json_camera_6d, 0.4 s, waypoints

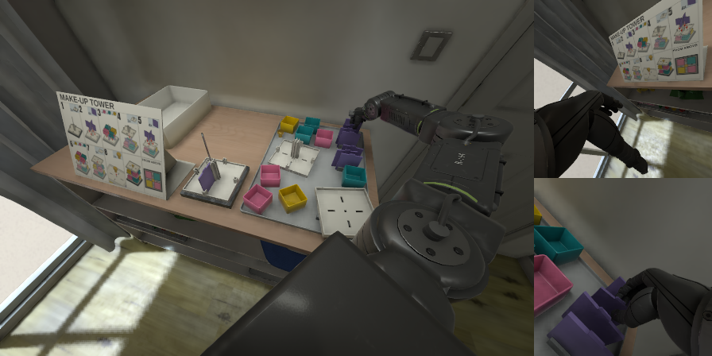R 379 -227 781, 2 54 84, 15 -84 53, 14, tips 13 26 105, 20 53 106, 5 52 105, -9 34 55, -18 33 50. L -486 96 286, 0 66 75, 61 59 -52, 81, tips 13 10 103, 18 -89 104, 3 -90 105, -11 -90 102, -24 -88 86. Base. Head -38 49. Camera 527, 0 -66 -76
{"right": {"position": [0.379, -0.227, 0.781], "rotation": [-0.989, -0.111, 0.096, 0.145, -0.837, 0.528], "gripper": 0.014, "thumb": [0.013, 0.026, 0.105], "index": [0.020, 0.053, 0.106], "middle": [0.005, 0.052, 0.105], "ring": [-0.009, 0.034, 0.055], "little": [-0.018, 0.033, 0.050]}, "left": {"position": [-0.486, 0.096, 0.286], "rotation": [0.789, -0.463, 0.404, 0.615, 0.594, -0.519], "gripper": 0.081, "thumb": [0.013, 0.010, 0.103], "index": [0.018, -0.089, 0.104], "middle": [0.003, -0.090, 0.105], "ring": [-0.011, -0.090, 0.102], "little": [-0.024, -0.088, 0.086]}, "base": [0.000, 0.000, 0.000], "head": [-0.662, 0.854]}

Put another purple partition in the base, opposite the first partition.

{"right": {"position": [0.378, -0.226, 0.782], "rotation": [-0.989, -0.111, 0.096, 0.146, -0.836, 0.528], "gripper": 0.002, "thumb": [0.013, 0.033, 0.105], "index": [0.020, 0.044, 0.105], "middle": [0.005, 0.046, 0.105], "ring": [-0.009, 0.034, 0.055], "little": [-0.017, 0.033, 0.050]}, "left": {"position": [-0.486, 0.096, 0.286], "rotation": [0.789, -0.464, 0.403, 0.615, 0.595, -0.518], "gripper": 0.081, "thumb": [0.013, 0.010, 0.103], "index": [0.018, -0.089, 0.104], "middle": [0.003, -0.090, 0.105], "ring": [-0.011, -0.090, 0.102], "little": [-0.024, -0.088, 0.086]}, "base": [0.000, 0.000, 0.000], "head": [-0.660, 0.853]}
